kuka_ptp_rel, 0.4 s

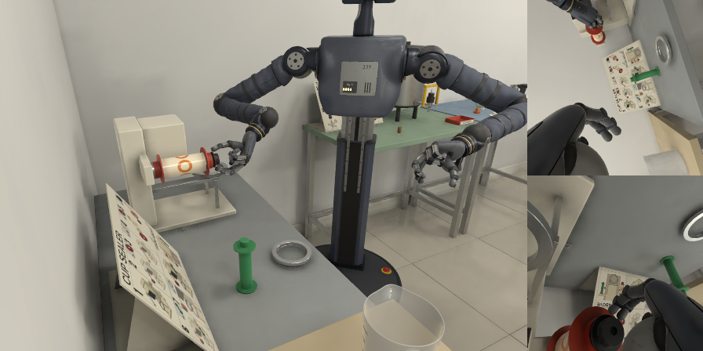R joints 14 62 -37 132 -3 -83 -62, 485 -385 241, 68 -74 1, 39 35 -85, 46, tips 15 16 125, 23 77 125, 7 78 125, -10 40 66, -21 39 60. L joints -10 66 -12 126 69 -8 -84, 498 240 246, 94 -3 -35, -2 99 -12, 58, tips 15 -10 124, 24 -83 125, 7 -83 125, -10 -40 66, -21 -39 59. Torso joints 745. Base. Camera 1432 78 634, -87 -29 -40, -31 95 -2

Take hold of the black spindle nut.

R: PTP_REL {A1 12.97, A2 -7.89, A3 -9.43, A4 -5.94, A5 3.73, A6 -21.79, A7 -25.00}
R: GRIP(35.9)
R: SET_thumb({thumb_x 0.1, thumb_y 4.8, thumb_z 0.0})
R: SET_index({index_x 0.2, index_y -4.7, index_z 0.0})
R: SET_middle({middle_x 0.0, middle_y -4.8, middle_z -0.5})
L: PTP_REL {A1 -0.38, A2 -0.19, A3 0.44, A4 0.22, A5 -0.33, A6 -0.20, A7 0.15}
L: GRIP(58.8)
